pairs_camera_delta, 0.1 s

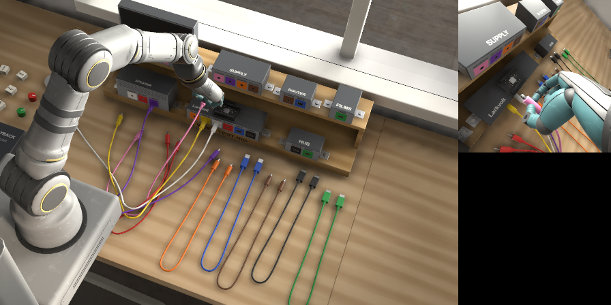R -61 -121 1570, -28 34 90, 87 48 9, 1, tips 15 29 90, 16 46 92, 6 37 53. Base. Camera 2160, 4 -56 -83

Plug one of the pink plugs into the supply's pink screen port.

position x=+0 y=+0 z=+0 grip=-1 thumb thumb_x=+2 thumb_y=+19 thumb_z=-12 index index_x=+4 index_y=-19 index_z=-14 middle middle_x=+0 middle_y=+0 middle_z=+0 | base forward=+0 left=+0 turn_left=+0.0
